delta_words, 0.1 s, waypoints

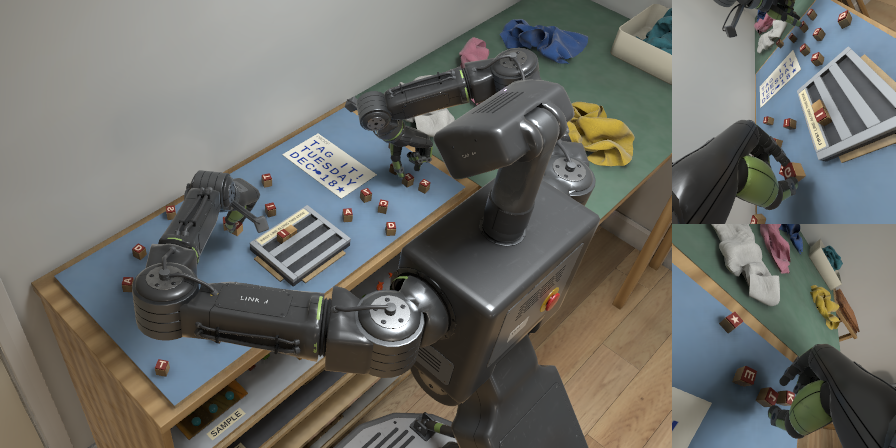R 238 1147 1259, 15 97 -19, 80 0 60, 17, tips 15 25 124, 16 69 125, 6 44 74, -10 40 66, -22 39 60. L -138 1114 1040, -21 97 12, -52 0 -85, 7, tips 15 -31 124, 16 -60 125, 7 -45 63, -10 -43 56, -22 -42 51. Base. Camera 1203, 4 73 68, 100 -6 0

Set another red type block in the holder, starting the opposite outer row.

R up 1 near 1 tipaway 0 open 1t500500500i500500500m500500500r500500500l500500500 L right 20 away 10 cw 19 close 7t501486496i502513496m500501501r500501500l501500500 B500499501
